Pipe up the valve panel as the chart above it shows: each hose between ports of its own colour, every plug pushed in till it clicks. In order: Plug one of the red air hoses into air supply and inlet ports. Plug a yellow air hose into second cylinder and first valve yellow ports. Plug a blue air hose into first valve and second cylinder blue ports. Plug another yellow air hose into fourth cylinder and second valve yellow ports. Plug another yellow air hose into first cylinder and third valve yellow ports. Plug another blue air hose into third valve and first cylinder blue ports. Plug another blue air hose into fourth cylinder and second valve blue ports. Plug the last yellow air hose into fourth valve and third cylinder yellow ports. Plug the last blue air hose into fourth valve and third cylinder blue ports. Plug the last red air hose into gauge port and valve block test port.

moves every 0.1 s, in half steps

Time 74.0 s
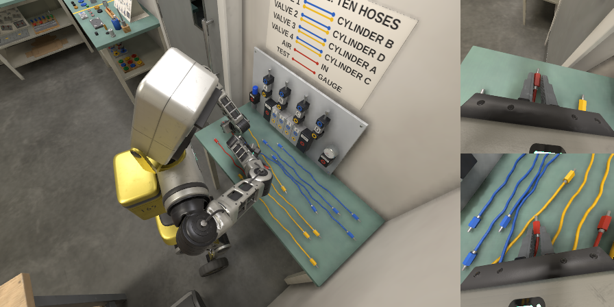C557 R534743385567572481473501404013e519675333 L481738455453562563580500559015e462657453

hold
hold
R502500499500500500520
hold
hold
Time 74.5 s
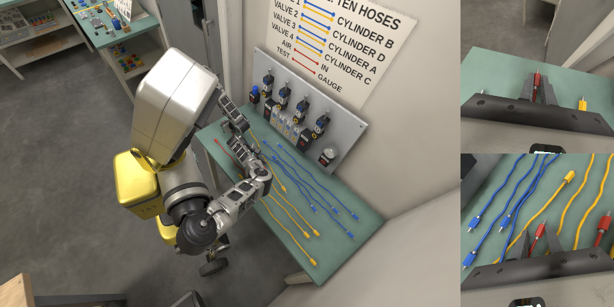C557 R534743385567572481472501404033e519675333 L481738456453562563580500560015e462657453

hold
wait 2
R500500500500500500510
hold
hold
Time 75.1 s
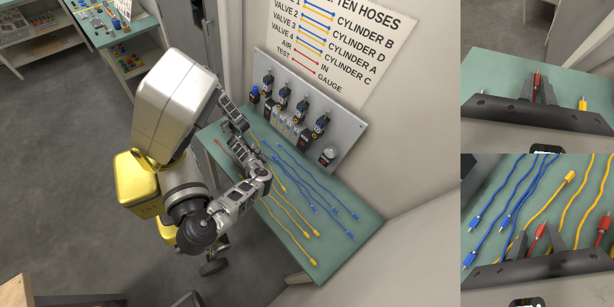C557 R534743385567572481472501404043e519675333 L481738456453562563580500560015e462657453

hold
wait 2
R505502489499500498500
R510504480
R508504484
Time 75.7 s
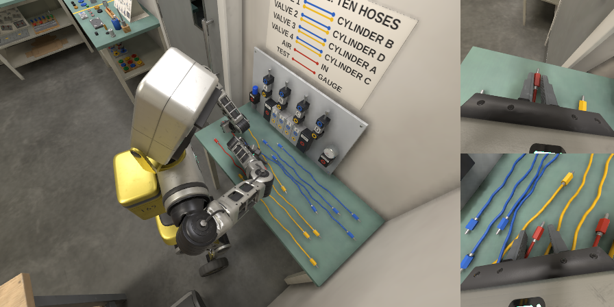C557 R535744383567571481472501404043e521675332 L481738456453562563580500560015e462657453

hold
hold
hold
R500500500500502500460
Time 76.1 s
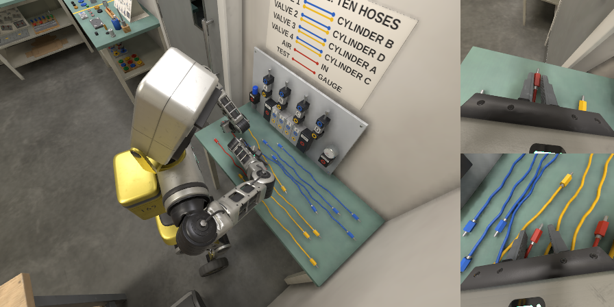C557 R535744382567571481472501404043e521675331 L481738456453562563580500560015e462657453

R500500500500502500460
R498500501498500501469
hold
hold
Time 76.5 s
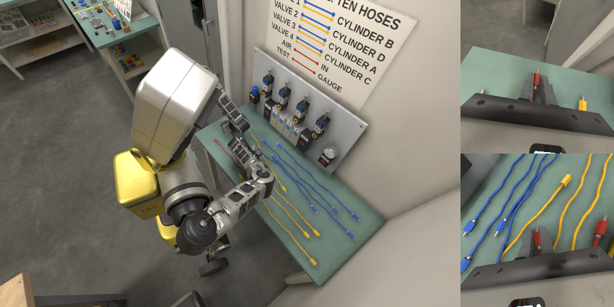C557 R535744382567571480472500404013e521675331 L481738455453562563580500559015e462657453

hold
hold
R500502500500500500530
hold
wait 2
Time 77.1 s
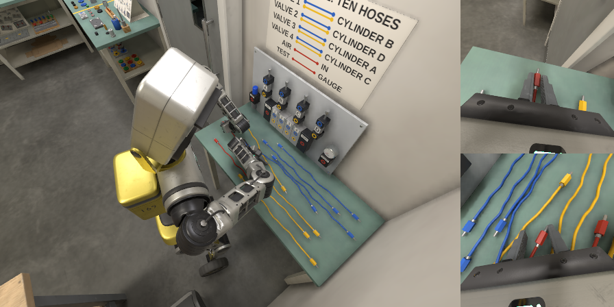C557 R535744382567571480472500404043e521675331 L481738456453562563580500560015e462657453

hold
hold
R484498499
R472498498
R477500499
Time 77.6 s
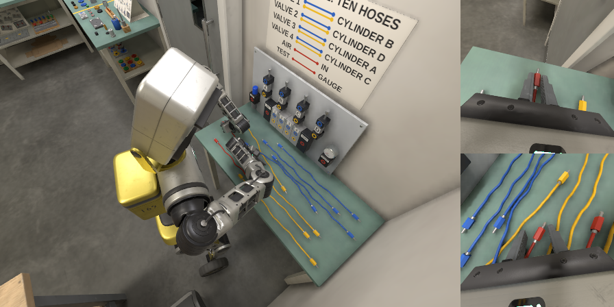C557 R532744382567572480472500404043e520675332 L481738456453562563580500560015e462657453

hold
hold
hold
R500500500500500500460
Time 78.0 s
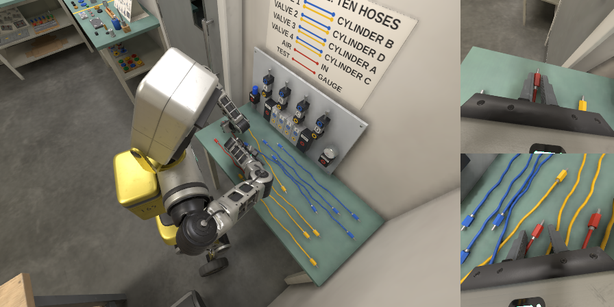C557 R531744382567571480472500404043e520676332 L481738456453562563580500560015e462657453

R500500500500500500460
R500500500500500500472
R503504498500500500500
hold
